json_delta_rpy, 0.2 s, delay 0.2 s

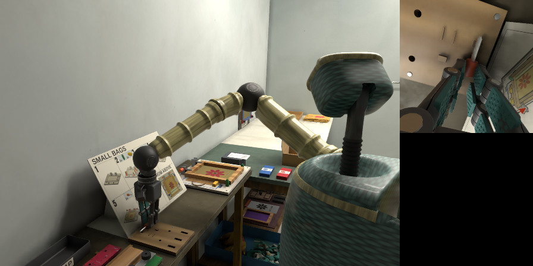R 629 196 18, -1 -1 -100, 95 32 -1, 14. Camera -182 784 595, 67 -70 -25, -72 -69 -1

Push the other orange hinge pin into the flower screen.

{"arm": {"position": {"x": -3.6, "y": -13.0, "z": 26.9}, "grip": 0.00}}
